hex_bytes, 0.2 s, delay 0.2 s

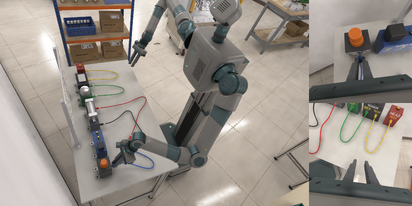R -29 1024 1241, -39 87 -29, -60 0 80, 30. L -56 1098 415, -45 88 -18, -38 0 92, 13. Base. Camera 1153, 13 76 63, 99 -16 0

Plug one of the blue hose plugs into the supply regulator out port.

800800800800800800C4C806800804800800800F34800800800
